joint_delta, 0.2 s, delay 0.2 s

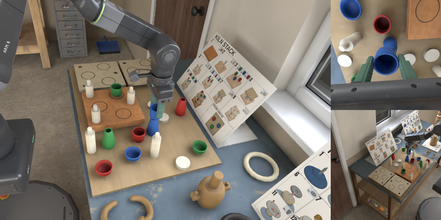R joints -8 40 80 0 61 0, 592 6 145, 0 0 -100, -13 99 0, 47. Torso joints 445. Base. Camera 386 -615 724, 27 70 -66, 96 -25 13

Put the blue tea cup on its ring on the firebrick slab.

R408437637502430591493 B500500500
